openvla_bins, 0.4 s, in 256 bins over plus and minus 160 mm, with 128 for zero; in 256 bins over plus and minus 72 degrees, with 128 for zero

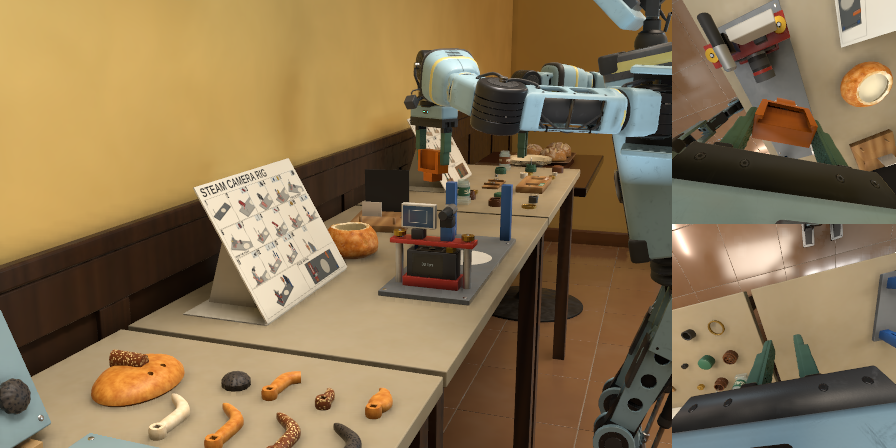R 554 -212 2312, 0 97 22, -38 21 -90, 27. L 223 -152 1783, 1 98 22, -56 -18 81, 70. Base. Camera 1376, -2 -97 -22

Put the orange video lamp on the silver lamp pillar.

128 128 128 128 128 128 63 151 115 209 128 104 122 138 128 128 128
